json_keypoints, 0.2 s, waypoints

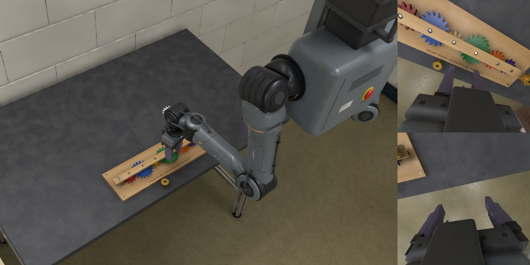R 242 -38 969, 0 0 -100, 0 -100 0, 94. L 330 279 931, 0 -1 -100, 29 -96 1, 41. Base. Camera -508 1004 2342, 46 -46 -76, -61 -79 11
{"right": {"points": [242.3, -37.4, 1088.7, 242.5, 19.4, 968.6, 242.5, -94.6, 968.8]}, "left": {"points": [329.8, 280.2, 1051.4, 338.6, 250.4, 931.6, 320.8, 308.3, 931.2]}, "base": [0.0, 0.0, 0.000]}

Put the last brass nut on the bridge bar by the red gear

{"right": {"points": [242.0, -38.0, 1088.8, 242.1, 18.9, 968.8, 242.1, -95.1, 968.9]}, "left": {"points": [329.5, 279.5, 1051.2, 338.2, 249.8, 931.4, 320.4, 307.7, 931.0]}, "base": [7.6, 6.5, 0.114]}
